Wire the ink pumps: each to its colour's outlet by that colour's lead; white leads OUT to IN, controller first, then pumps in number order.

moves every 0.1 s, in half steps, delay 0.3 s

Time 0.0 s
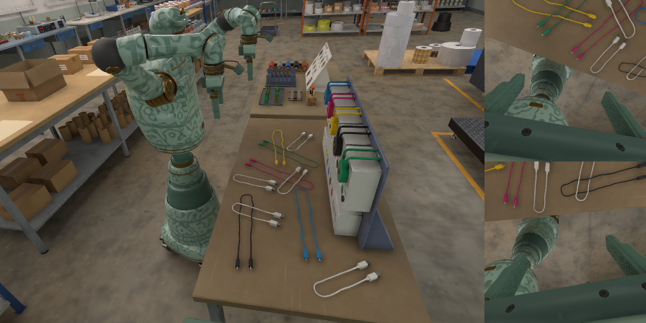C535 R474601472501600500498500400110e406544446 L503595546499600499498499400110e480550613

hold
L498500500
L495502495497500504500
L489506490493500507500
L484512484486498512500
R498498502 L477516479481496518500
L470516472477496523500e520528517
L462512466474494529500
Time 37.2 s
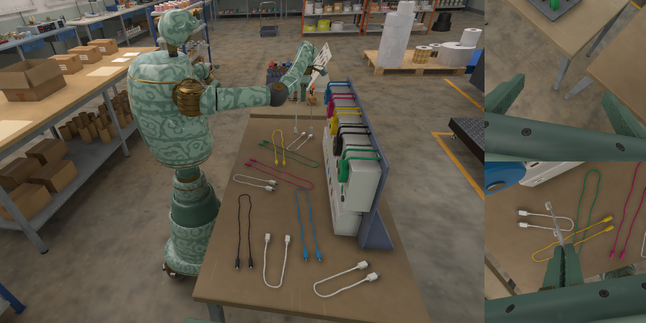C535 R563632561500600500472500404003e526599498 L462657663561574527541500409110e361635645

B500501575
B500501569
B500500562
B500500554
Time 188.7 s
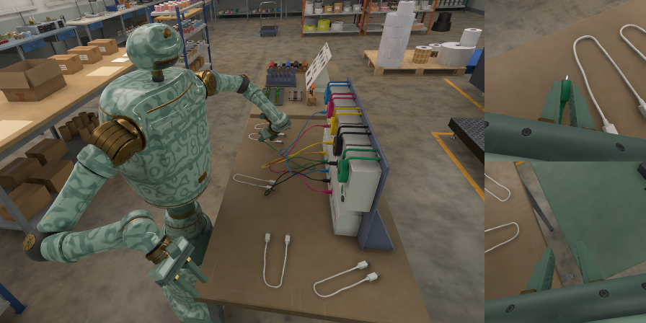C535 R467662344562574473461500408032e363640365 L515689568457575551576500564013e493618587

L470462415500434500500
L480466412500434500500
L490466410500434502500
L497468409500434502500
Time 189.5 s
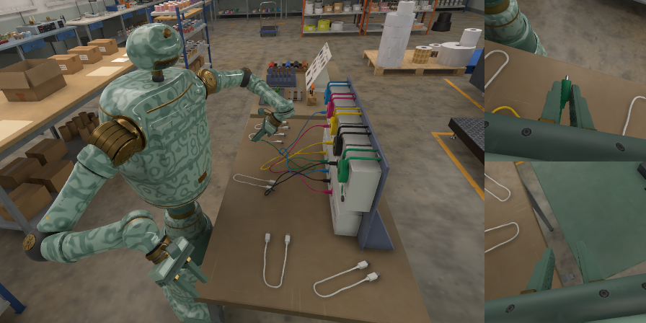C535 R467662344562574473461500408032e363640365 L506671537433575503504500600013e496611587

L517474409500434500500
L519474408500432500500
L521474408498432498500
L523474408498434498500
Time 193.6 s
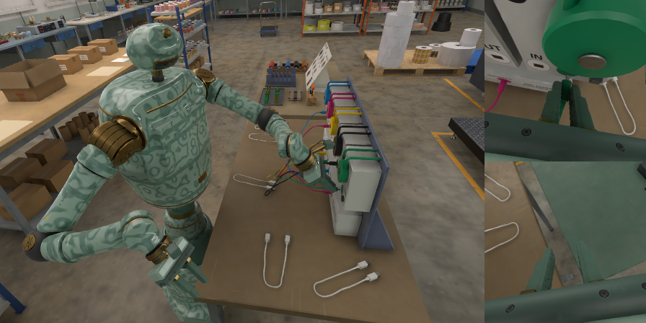C535 R467662344562574474461500408032e363640365 L569650420566574490485500401013e520624495

L510500499
L514498498
L516498498
L516498498
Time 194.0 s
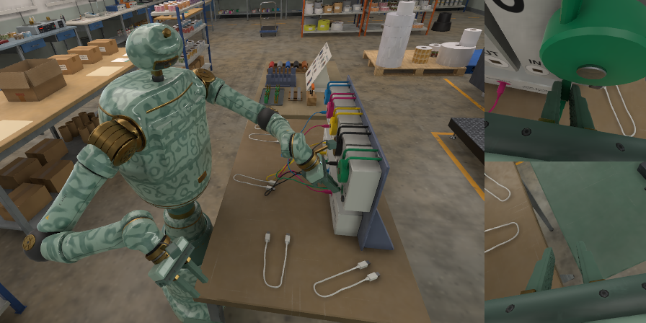C535 R466662344562574473461500408032e363640365 L570650420566574490485500401013e520624495

L519498497
L519498497
L516498498
hold
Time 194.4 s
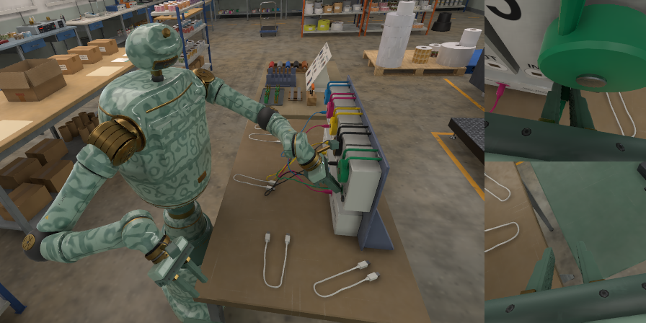C535 R466662344562574473461500408032e363640365 L572650420565575490485500401013e520623494

L504502499500500500500
L504500499498500498500
hold
hold
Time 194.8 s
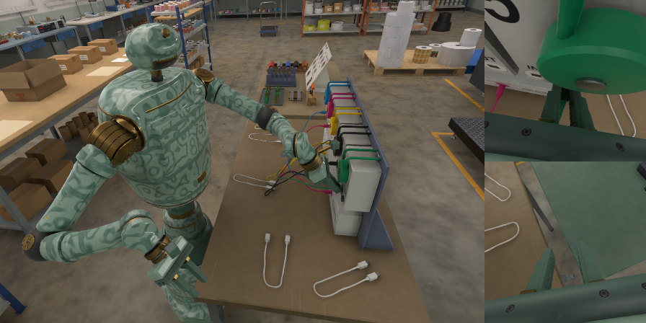C535 R466662344562574473461500408032e363640365 L572650420565575490485500401013e520622494

hold
hold
L502500500500500500500
hold
hold
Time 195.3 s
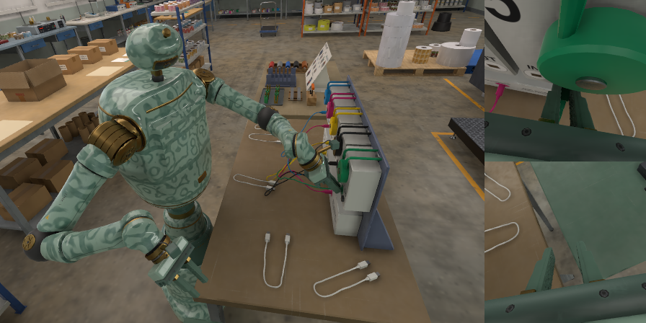C535 R466662344562574473461500408032e363640365 L572650420566575490485500401013e520623494

hold
L500500500
hold
hold
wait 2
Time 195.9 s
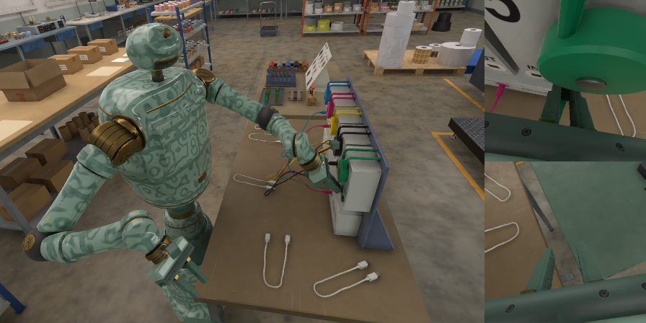C535 R466662344562574473461500408032e363640365 L572650420565575490485500401013e520623494

L502500500500500500519
hold
R505500505 L500496500
R516502514 L494490501
R538504532500502500500 L479476503
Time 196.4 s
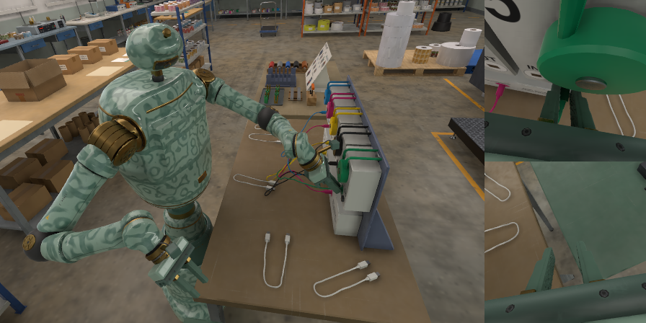C535 R466662344562574473461500408032e363640365 L572650420566575490485500401030e520623494

R558508549500504500500 L463466507
R574512561500506500500e593544483 L440460510
R581514568500506500500e609562503 L425462516500498502500
R582512574500506500500e618570525 L421468531499500506500e493524509
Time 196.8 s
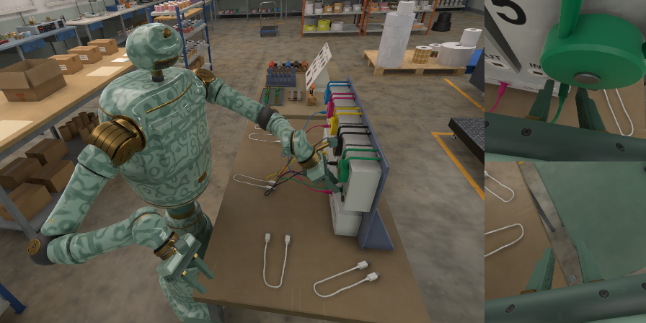C535 R472663349562574473460500408032e367641363 L569647420566575490485500401032e520623494

R580512580500506500500 L432476551502502512500e499522524
R575512583500506500500 L463486580505502523500e524494558
R570514589500506500500 L492492602506504531500e547456594
R562514593500506500500 L506496618507504535500e550442616
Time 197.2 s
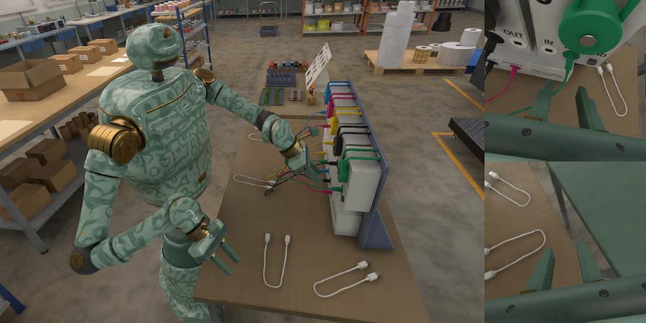C535 R489666363560574470455500411032e388653363 L554640425564576489485499401032e519627496

R553514598500506500500 L507496622507504535500e532454616
R540516603500506498500 L505492624506504531500e517466611
R532516605500506498500 L503486622506504527500e507472610
R519516608500506500500 L501480619504506517500e497476611
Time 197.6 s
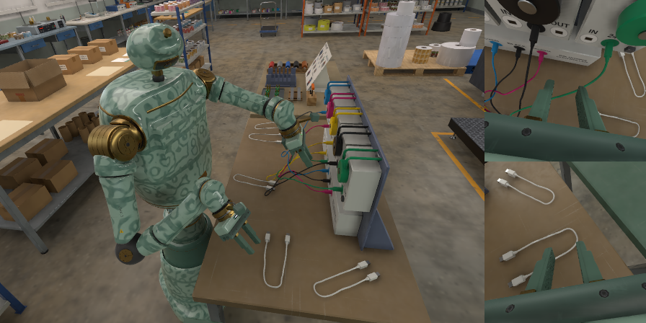C535 R503669381558574467451500413032e409664378 L552638446546588490481499402032e526622513

R513516609500508500500 L502474617501508504500e484484611
R504516602500508498500 L502470617499510494500e470498611
R500514589500506498500 L504468616496514487500
R497508562 L510474615493520481500
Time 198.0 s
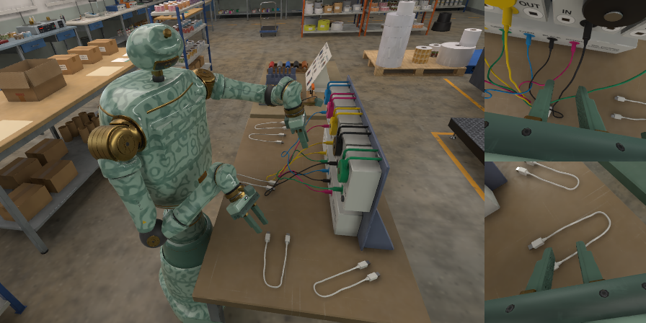C535 R509673403557574464447500415032e420670396 L553635470533594491477499403032e528616536

R499504534 L514482613491522477500e422542608
R498502512 L513494609491520477500e407552598
R499500504500500500500 L510504602491518479500e399556583
L506518602492516483500e392568562
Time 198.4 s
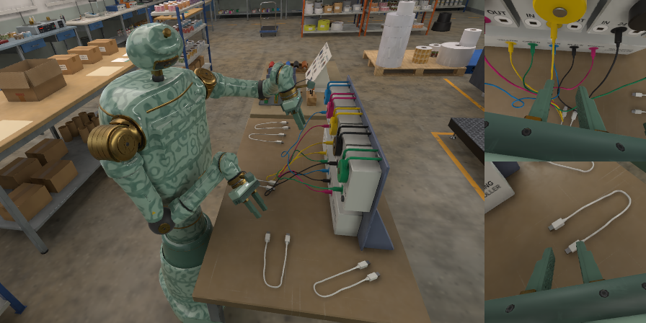C535 R509675419556574462443500418032e423671409 L554629494542589483465498406032e519618560

L499534605494510487500e390578537
L489550606495500489500e385588512
L476560602499492492500e387592488
L462566596501484496500e385590470
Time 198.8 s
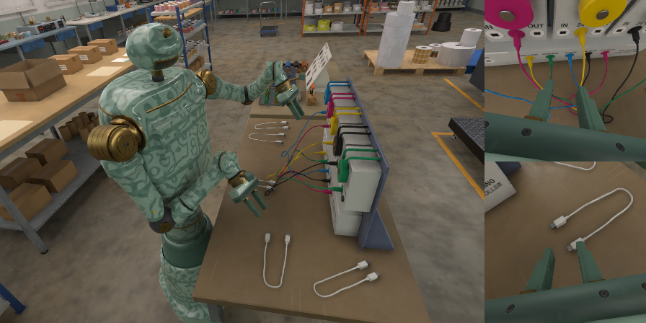C535 R509676420555574462443500418032e423671411 L555631515552581471453498412032e498631576

L453570590500478498500e385582454
L448574586498472498500e383576439
L444576581501470496500e385568425
R498500500 L443572575501470496500e395556417
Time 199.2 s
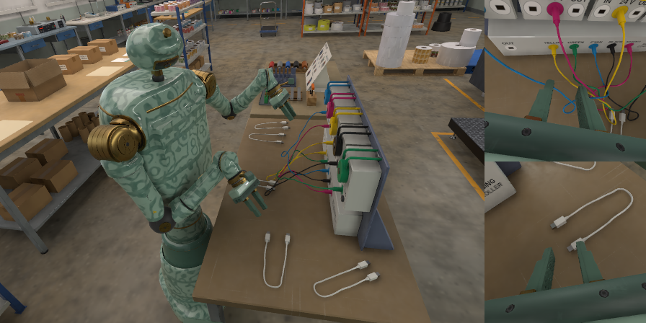C535 R509675420556574462443500418032e423671411 L550643535558577473458499409032e475649575

L446566567500472498500e409540415
L459550549500478498500e437524433
L476532529500486500500e463512459
L490514513e486506482
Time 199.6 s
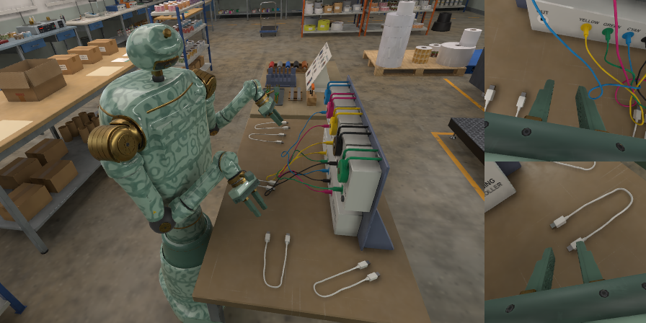C535 R509676420555574462443500418032e423671411 L539657552565575484477499403032e451664560

Le497502494
L498502500
hold
hold
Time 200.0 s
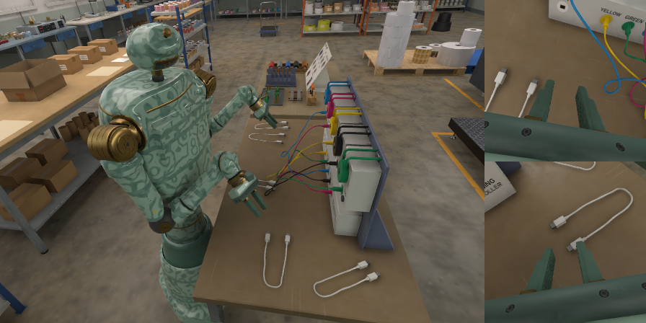C535 R509676420556574462443500418032e423671411 L534663558566574490485499401032e442667551

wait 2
B500503502
B500509506
B500515510
B500520514
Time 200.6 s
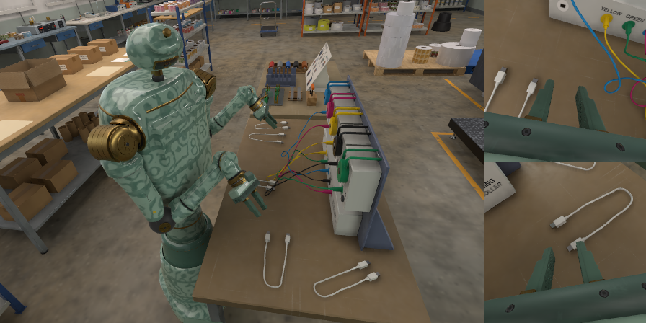C535 R509676420556574462443500418032e423671411 L534663558566575490486499401032e442667550

B500525517
B500529520
B499534523
B499538527
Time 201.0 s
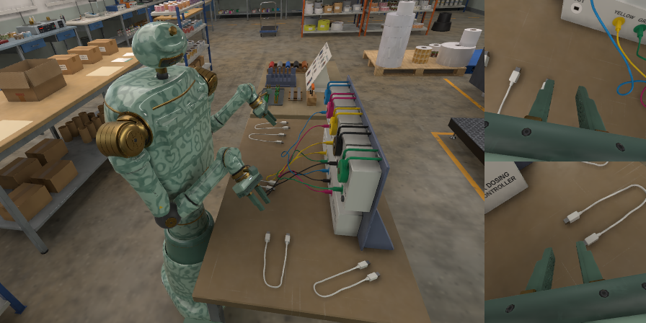C535 R513676430557574464446500416032e427671416 L534663568566575492489499401032e442667556

B499542529
B499545531
B499548533
B499550535
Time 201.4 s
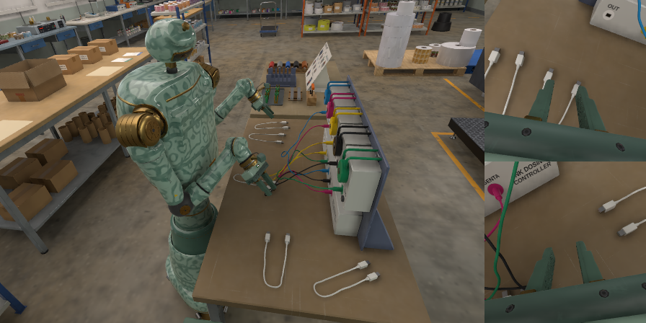C535 R522676450559574468452500412032e436671429 L532663589567575497496499400032e442667570

B499551536
B498553537
B498553536
B499553536
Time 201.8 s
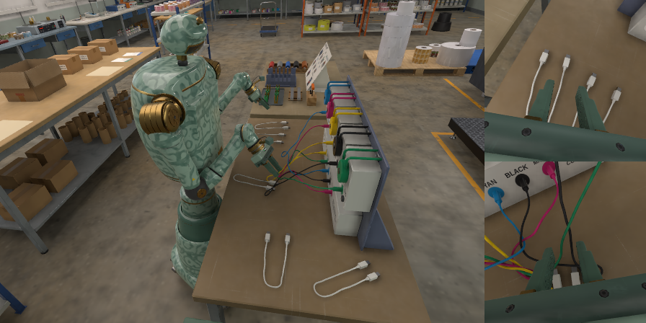C535 R531676479562574474461500408032e447671449 L528663619567575503506499400032e439667590

B499552536
B499551535
B499548533
B499546532
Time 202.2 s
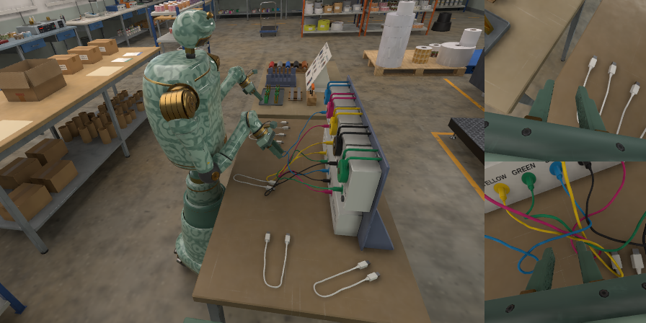C535 R537676512564574481471500404032e457671473 L519663650566574510516499401032e434667613

B499543530
B499540527
B499535524
B499531521
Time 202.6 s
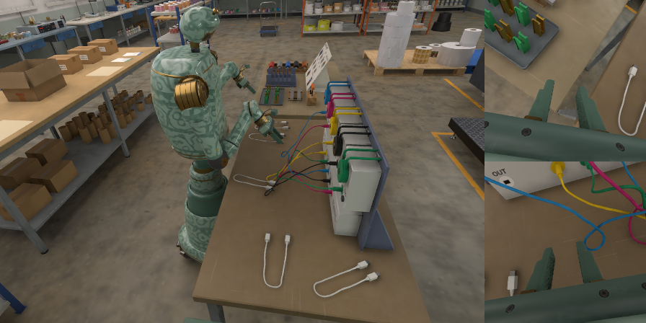C535 R540676542566574487480500402032e464671496 L509663678565575517526499403032e428667633

B500526518
B500521515
B500516511
B500511507
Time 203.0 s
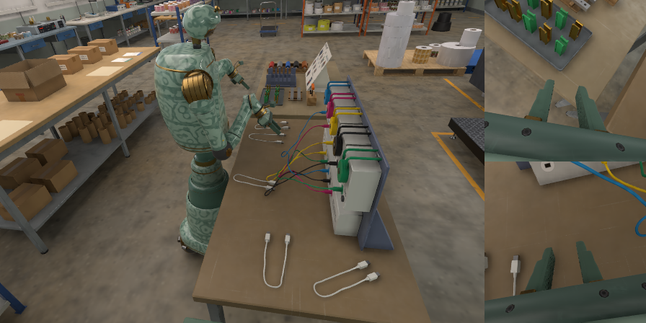C535 R540676563567574491487500401032e468671514 L500663697563575521532499405032e421667647

B500505504
hold
hold
hold
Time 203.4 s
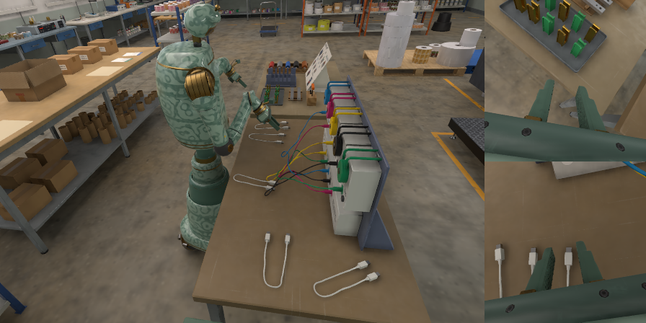C535 R539676573567574493490500401032e469671522 L495663705563575523535499406032e418667654

hold
R500506502
R502518502
R504542503
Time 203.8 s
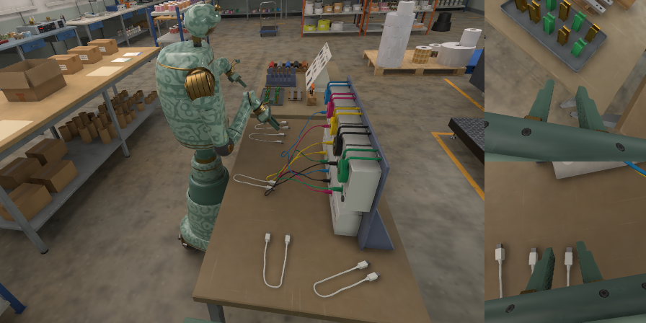C535 R540676573567574494490500401032e469671522 L495663705563575523535499406032e418667654

R505562505500502502500
R502568502e508500473
R500562500500500500500
R500540498
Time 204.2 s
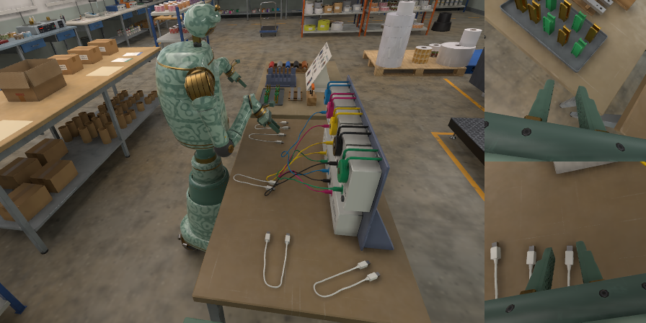C535 R540682573567574493490500401032e469671521 L495663705563575523535499406032e418667654

R500522500
hold
hold
hold
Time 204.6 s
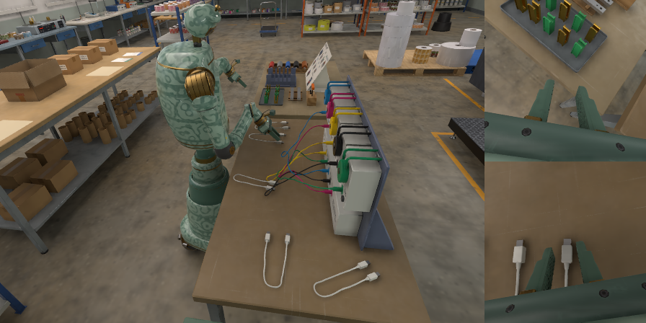C535 R540693574567574493489500401032e471671516 L495663705563575523535499406032e418667654

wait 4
R498498500
hold
hold
hold
R502502500500500500504
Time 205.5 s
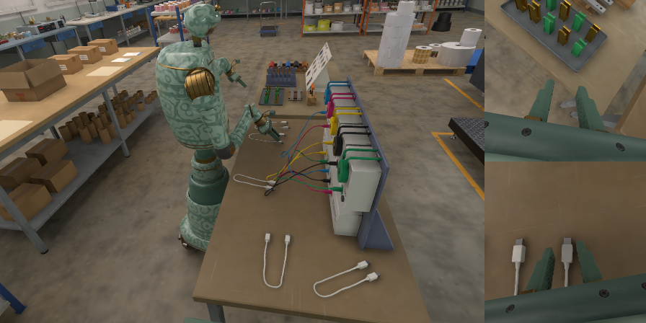C535 R540693574567574493489500401032e471671516 L495663705563575523535499406032e418667654

R502506500500498500500
R504512501500496502500
R506518499500494502500
R504522499
R502520500500496500500
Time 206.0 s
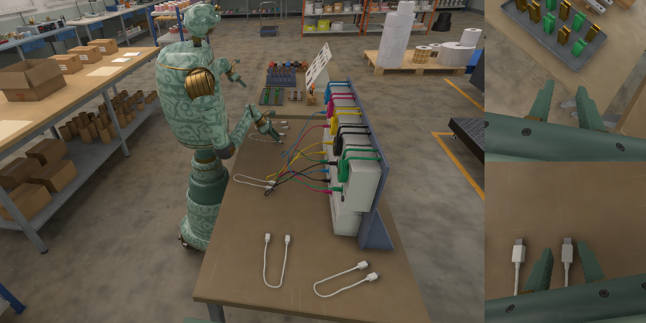C535 R540694574567574493490500401036e471671515 L495663705563575523535499406032e418667654

R500514500
R500508500
hold
hold
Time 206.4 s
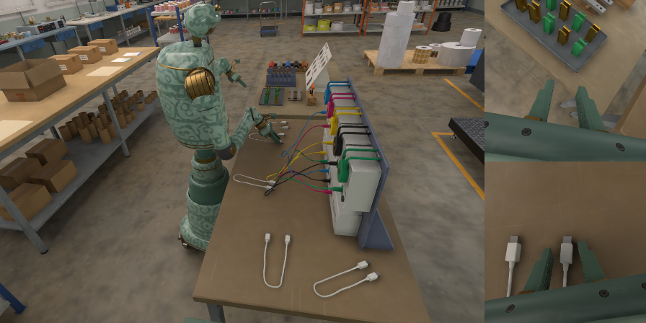C535 R541698574566575495493500400036e472670513 L495663705563575523535499406032e418667654

R500500500500500502464
hold
hold
hold
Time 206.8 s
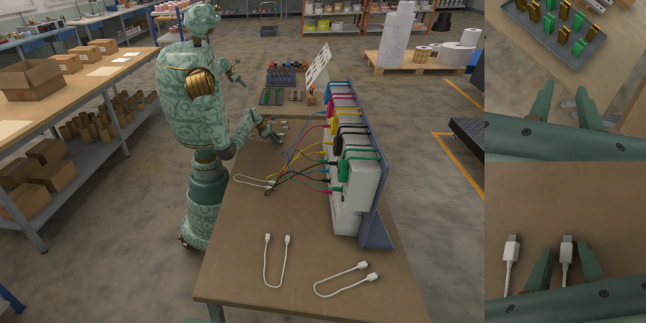C535 R541699574566575496494500400036e472670513 L495663705563575523535499406032e418667654

hold
hold
R500494500 L506494497500500502500
R498488498500502500500 L516488490497502508500
R494478485500506500500e492502497 L536472477494504515500
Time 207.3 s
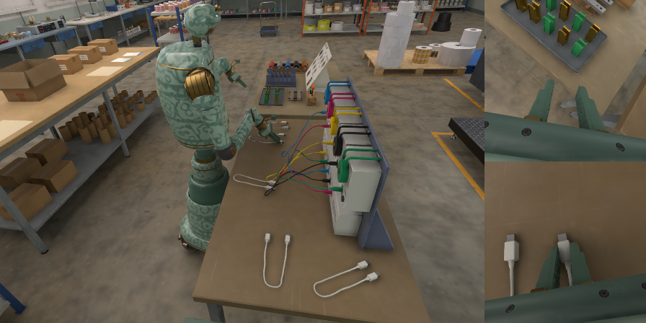C535 R541699574566575495494500400015e472670513 L495663705563575523535499406032e418667654

R484472468500512498500e481504491 L555458465493504523500
R472478442500520500500e460508484 L571450453492502525500
R461488420500530500500e440508479 L577450442493502521500
R457494405500536500500e433506474 L580456432496500512500
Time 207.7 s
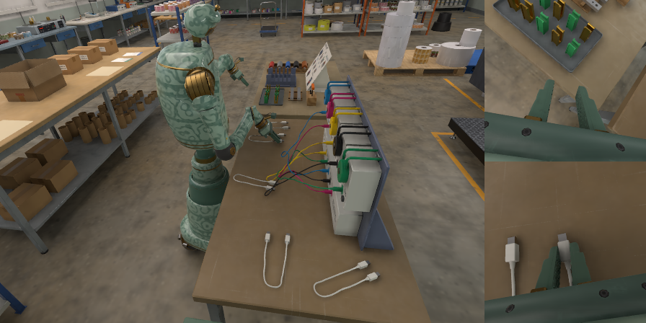C535 R541696572566575494491500400015e471670513 L501659702557580520534499406032e419665663

R453494401498536498500e431504474 L583464425500498502500
R455496405498534500500e435502475 L582476419503496494500
R459498418498532500500 L583486415504496488500
R474498444500522500500 L580498408504496486500
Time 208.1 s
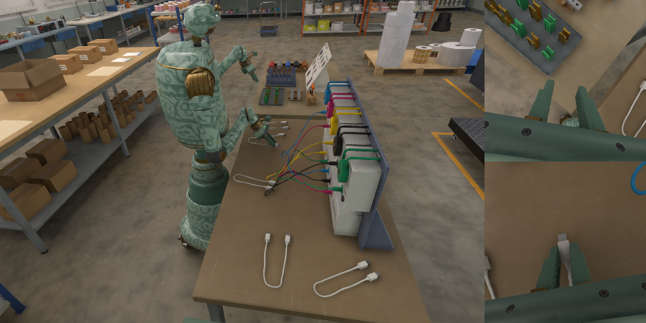C535 R533693555563575481470501405015e461672509 L517650689547587517534500406032e432648692

R484500468500512500500 L576508404504494486500e604530452
R494500487 L571514399504494486500e597544429
R499500496498502500500 L565518394504496488500e587548415
L556524391503498490500e571544411
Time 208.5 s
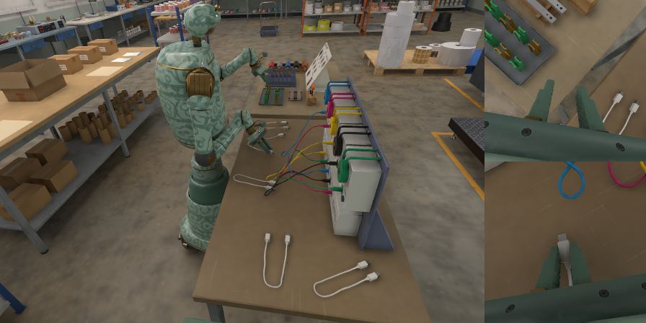C535 R526693540558575469453500412015e449672504 L533649672551583522538501407032e453641697

L546532391501500492500e557540411
L536538390501502492500e544534417
L528542387e537526424
L516544387501506496500
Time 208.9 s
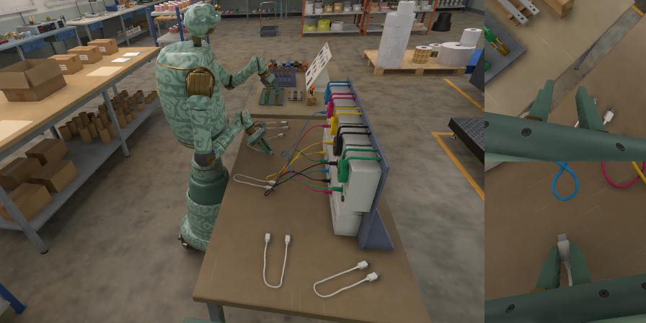C535 R525693539558575468452499412015e448671504 L546654651555579526542501409032e472650682

L504546387501510496500
L494550388501512494500
L487550389501514496500e511512453
L483552391501514496500e510508457
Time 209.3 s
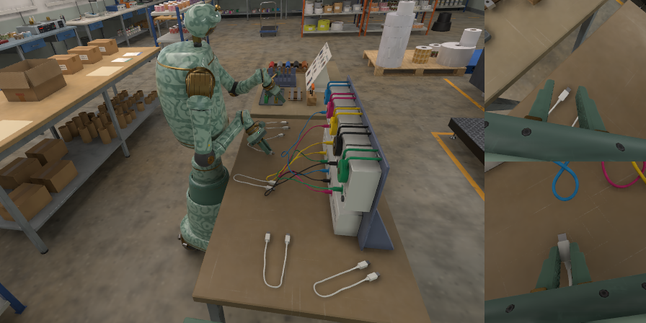C535 R525693539558575468452499412015e448672504 L551664629558577526540501408032e479656666

L481554394501516496500e508508457
L479558406499514496500e505506464
L482562425498512498500
L489566452
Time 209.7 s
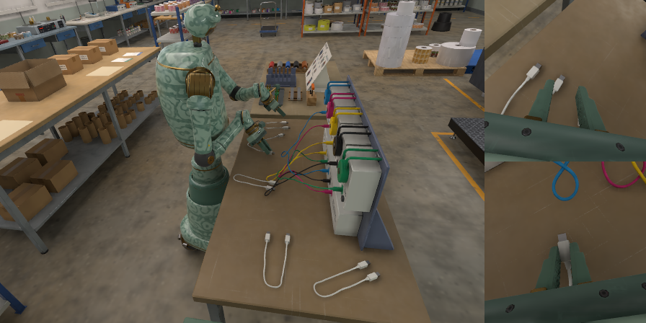C535 R525693539558575468452499412015e448672504 L549675607562575522532501405032e482658655

L495562479500504500500
L499544494
L498522498
L500508500
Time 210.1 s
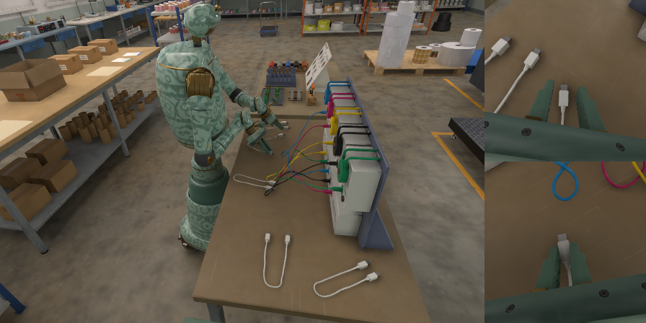C535 R525693539558575468452500412015e448672504 L546688594564574518526501403032e482660649

hold
hold
hold
L498502500500500500503
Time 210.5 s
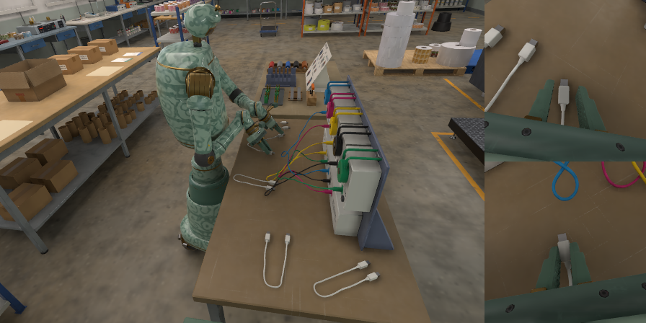C535 R525693539558575468452500412015e448672504 L546693593565574517525500403032e482660649

L498506500
L496512497498498500500
L496518497498496500500e502498498
L496520497
L498518498
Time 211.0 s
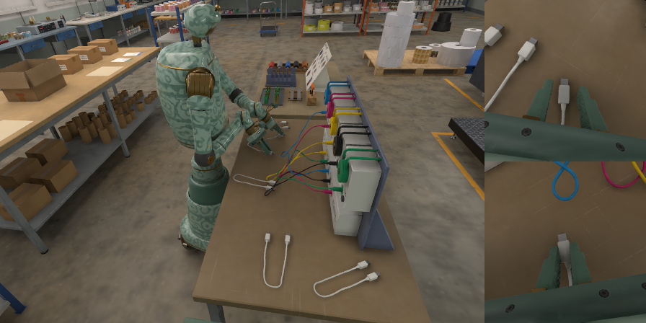C535 R525693539558575468452500412015e448672504 L546694593565574517525500403035e482660649

L498514500
L500508500
hold
L500500500
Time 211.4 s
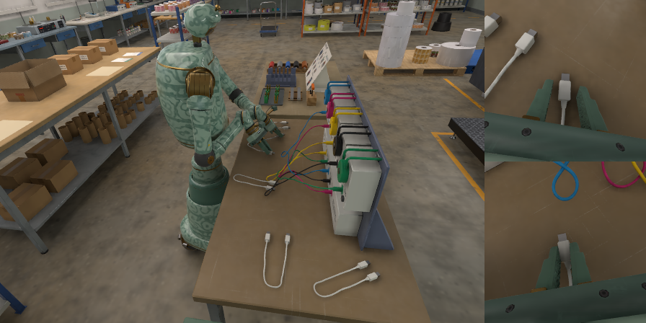C535 R525693539558575468452500412015e448672504 L545698593564574518527500404035e482660649

L500500500500500500465
hold
hold
hold
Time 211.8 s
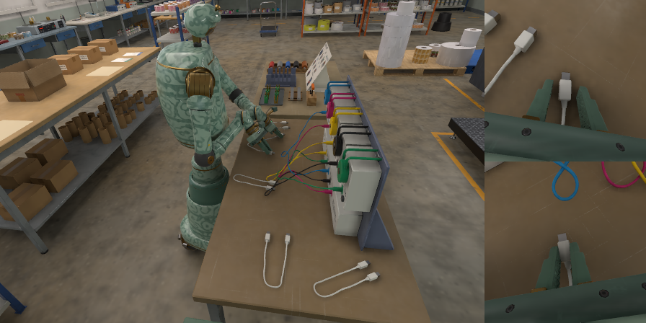C535 R525693539558575468452500412015e448672504 L545699593564575518527500404033e482660649

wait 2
R498490500 L498494500
R500480500 L498488500
R504462499502498502500 L500474500
R515450496503494506500 L500460500
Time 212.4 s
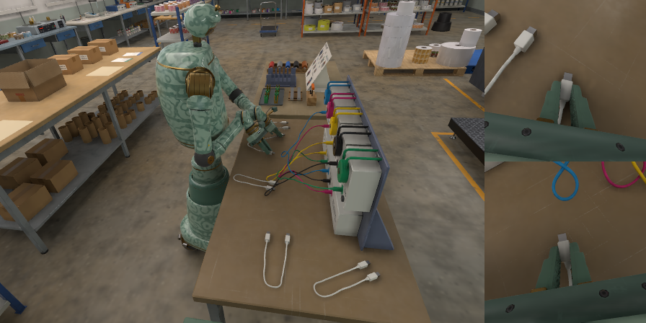C535 R525693539558575468452500412015e448672504 L546699593564575518527500404015e482660649

R538460491506486515500e536504519 L501450504500504500500
R562476487509476521500 L505446511500512500500
R584488492511472524500 L515446520500522500500e522476545
R594490505509474521500 L525448524500530502500e530462561
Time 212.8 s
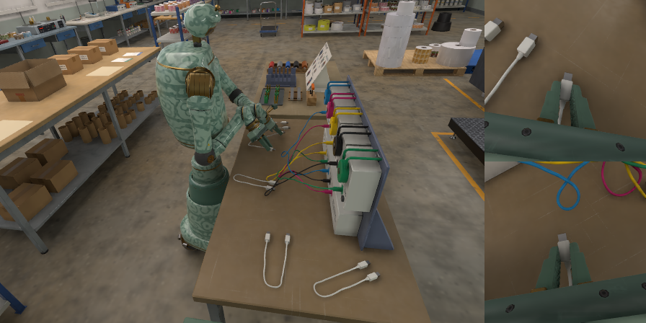C535 R526686539557577470454500411015e448672508 L545694593564575517527499404015e481660648

R593482529503486508500 L542454528502534502500e537448568
R586476548499496492500 L557458526500536500500e537440566
R587486555495496479500 L570462522500534500500e539438554
R594502548493490475500 L579466515500532500500
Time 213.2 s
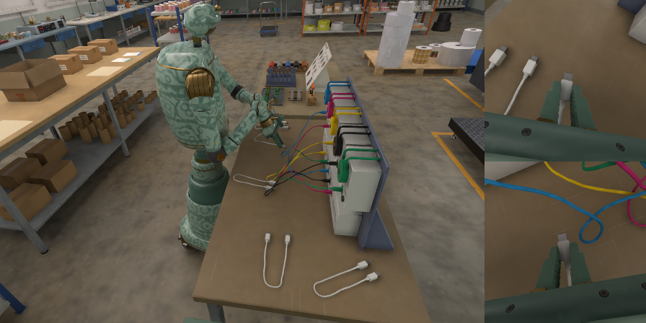C535 R542683538548586485471500404015e464672512 L548682596566575508513499401015e485656657

R601518526495484477500 L585472510500528500500
R600528508499484482500e568466447 L586476506498524500500
R589528496500488488500 L578478505498518500500
R574524490501492494500 L566482503500516500500
